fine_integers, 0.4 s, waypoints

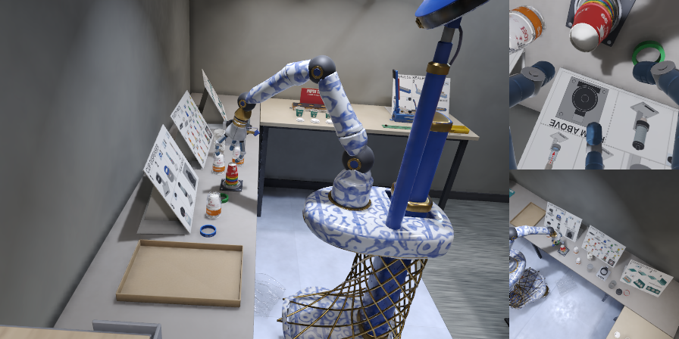R 536 -231 180, 25 -12 -96, 15 99 -8, 81, tips 0 -49 147, 42 24 146, -42 24 147. Base. Camera 434 1228 877, -1 -89 -46, -100 -3 7
53576,-23104,17997,2012,28671,-1431,8083,0,-4866,14675,4177,2389,14622,-4195,2429,14676,0,0,0

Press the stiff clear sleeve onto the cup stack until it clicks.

53575,-23176,17978,2020,28691,-1406,8087,0,-4839,14676,4202,2398,14625,-4225,2440,14678,-4793,-7267,-17
